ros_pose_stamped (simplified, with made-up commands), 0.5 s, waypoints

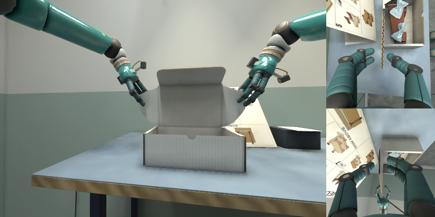R 667 -173 185, 10 51 -85, -99 -1 -12, 28, tips 0 -23 145, 12 22 147, -12 22 147. L 666 171 182, 11 -50 -86, -99 2 -14, 28, tips 0 23 146, 12 -22 147, -12 -22 147. Base. Camera 183 15 151, 99 17 1, 17 -99 0
right_pose: {position: {x: 0.6665, y: -0.1728, z: 0.1852}, orientation: {x: -0.694, y: 0.667, z: 0.144, w: 0.229}}
right_gripper: {position: 0.0280}
right_thumb: {thumb_x: 0.0000, thumb_y: -0.0229, thumb_z: 0.1454}
right_index: {index_x: 0.0115, index_y: 0.0222, index_z: 0.1470}
right_middle: {middle_x: -0.0115, middle_y: 0.0220, middle_z: 0.1468}
left_pose: {position: {x: 0.6659, y: 0.1713, z: 0.1819}, orientation: {x: 0.663, y: -0.699, z: 0.228, w: 0.137}}
left_gripper: {position: 0.0281}
left_thumb: {thumb_x: 0.0000, thumb_y: 0.0231, thumb_z: 0.1456}
left_index: {index_x: 0.0115, index_y: -0.0220, index_z: 0.1465}
left_middle: {middle_x: -0.0115, middle_y: -0.0221, middle_z: 0.1466}
base: {forward: 0.0000, left: 0.0000, turn_left: 0.000}

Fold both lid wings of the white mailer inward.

right_pose: {position: {x: 0.6664, y: -0.1726, z: 0.1853}, orientation: {x: -0.694, y: 0.667, z: 0.144, w: 0.229}}
right_gripper: {position: 0.0163}
right_thumb: {thumb_x: 0.0000, thumb_y: -0.0179, thumb_z: 0.1454}
right_index: {index_x: 0.0115, index_y: 0.0162, index_z: 0.1470}
right_middle: {middle_x: -0.0115, middle_y: 0.0153, middle_z: 0.1469}
left_pose: {position: {x: 0.6653, y: 0.1715, z: 0.1823}, orientation: {x: 0.663, y: -0.699, z: 0.229, w: 0.137}}
left_gripper: {position: 0.0174}
left_thumb: {thumb_x: 0.0000, thumb_y: 0.0181, thumb_z: 0.1456}
left_index: {index_x: 0.0115, index_y: -0.0170, index_z: 0.1465}
left_middle: {middle_x: -0.0115, middle_y: -0.0171, middle_z: 0.1465}
base: {forward: 0.0005, left: -0.0007, turn_left: 0.000}
